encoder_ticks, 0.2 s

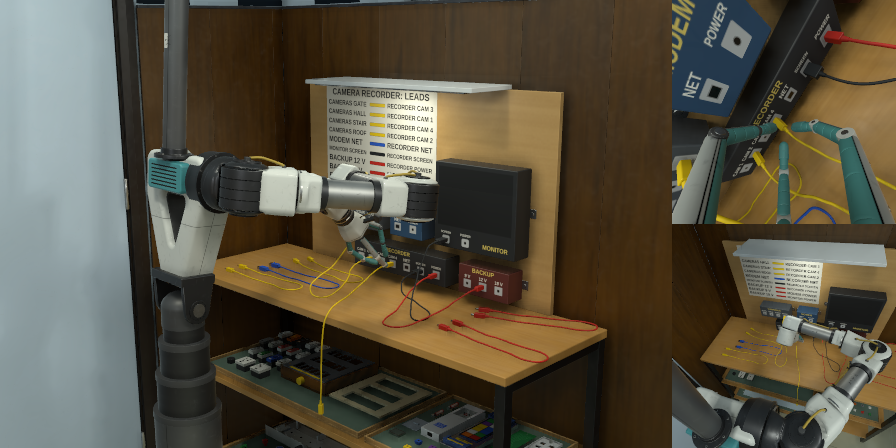R joints 87 34 -90 112 -141 80 81, 642 -36 76, 70 2 -71, -71 -2 -70, 26, tips 0 -19 200, 17 10 199, -17 10 199. Torso joints 299. Base. Camera -1025 -1635 717, 66 71 -23, 73 -68 -1
3037,2431,1029,3322,439,2960,2974,26,0,-19,200,17,10,199,-17,10,199,299,0,0,2048

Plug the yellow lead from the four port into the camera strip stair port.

3054,2492,1033,3359,509,2888,2866,26,0,-18,200,17,9,199,-17,10,199,299,0,0,2048
